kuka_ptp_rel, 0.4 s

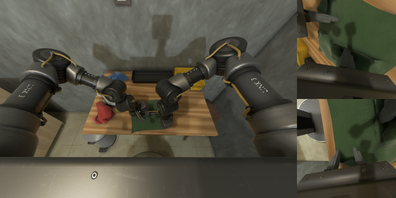R joints 91 6 -117 123 -67 -14 100, 351 -82 13, 0 0 -100, 97 24 0, 40. L joints 86 18 -118 120 -35 -34 13, 429 11 19, 25 -46 -85, -24 82 -52, 0. Torso joints 717. Base. Head 0 55. Camera 122 0 602, 57 0 -82, 0 -100 0

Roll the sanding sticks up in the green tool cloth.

L: PTP_REL {A1 0.24, A2 0.02, A3 0.00, A4 -0.67, A5 -0.13, A6 0.56, A7 -1.18}
